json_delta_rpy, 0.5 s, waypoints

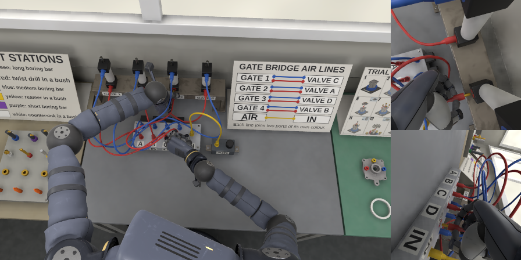R 551 44 70, 91 0 -42, 2 100 6, 2, tips 17 35 106, 20 57 108, 6 46 62, -10 43 55, -22 42 51. L 678 65 115, 43 -63 -65, 7 -70 71, 2, tips 17 -34 106, 18 -57 108, 7 -45 62, -10 -43 56, -22 -42 51. Base. Camera 82 -48 1191, 40 2 -92, 5 -100 0

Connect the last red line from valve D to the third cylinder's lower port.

{"right": {"position": {"x": -0.9, "y": 0.3, "z": -9.5}, "rotation": {"roll": 0.1, "pitch": 0.0, "yaw": 0.0}, "grip": 0.00, "thumb": {"thumb_x": 1.7, "thumb_y": 9.8, "thumb_z": -5.3}, "index": {"index_x": 0.6, "index_y": -10.0, "index_z": -5.4}, "middle": {"middle_x": 0.0, "middle_y": 0.0, "middle_z": 0.1}, "ring": {"ring_x": -0.1, "ring_y": 0.1, "ring_z": -0.2}, "little": {"little_x": 0.3, "little_y": 0.0, "little_z": 0.3}}, "left": {"position": {"x": 10.0, "y": -1.3, "z": 0.6}, "grip": 0.00, "thumb": {"thumb_x": 1.5, "thumb_y": -9.7, "thumb_z": -5.3}, "index": {"index_x": 1.9, "index_y": 10.0, "index_z": -5.4}, "middle": {"middle_x": 0.0, "middle_y": 0.2, "middle_z": 0.3}, "ring": {"ring_x": -0.3, "ring_y": -0.3, "ring_z": -0.2}, "little": {"little_x": 0.5, "little_y": -0.1, "little_z": 0.4}}}
